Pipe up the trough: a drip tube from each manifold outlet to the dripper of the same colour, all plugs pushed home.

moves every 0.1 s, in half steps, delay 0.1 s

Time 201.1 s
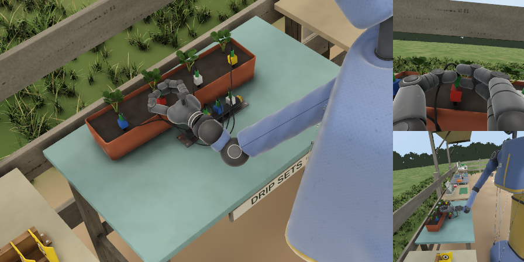C547 R435865631437500577577500563000t500485657i515504660m485512660e590838596

hold
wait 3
R499500498
R499502498
R501504496t500521487i500481487m500479488
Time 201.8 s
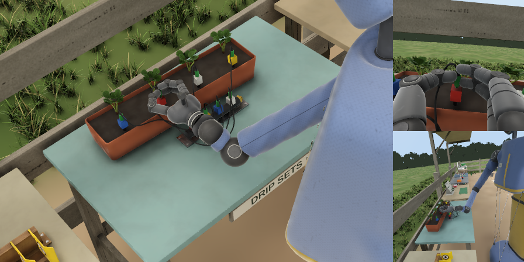C547 R435865631437500577577500563000t500486657i515505660m485512660e590838596

R501508496
R499512496
R499516496
R499518496
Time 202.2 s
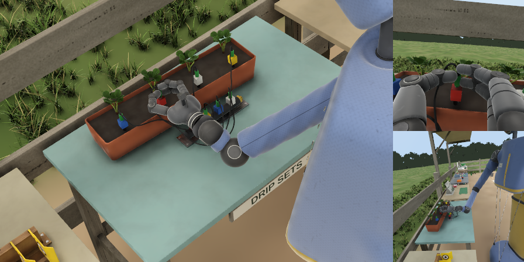C547 R435865631437500577577500563000t500486657i515505661m485512661e589838595

R499522496
R499526496500500500500
R498528494
R499526496
